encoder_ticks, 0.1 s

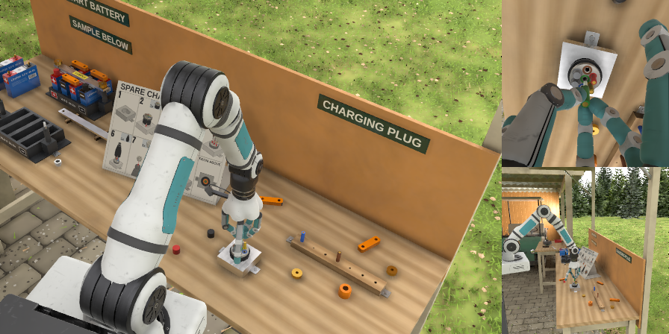R joints 5 39 110 0 31 53, 552 -44 118, 0 0 -100, 53 -85 0, 6, tips 0 -12 146, 89 -29 146, 7 9 147, -6 9 147, -90 -30 145. Torso joints 831. Base. Camera -404 -348 1207, 73 22 -65, 33 -94 5
2107,2491,3304,2046,2395,2650,6,0,-12,146,89,-29,146,7,9,147,-6,9,147,-90,-30,145,831,0,0,2048

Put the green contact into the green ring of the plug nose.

2106,2494,3304,2045,2393,2651,0,0,-3,142,89,-29,146,2,4,143,-2,3,143,-90,-30,145,831,0,0,2048
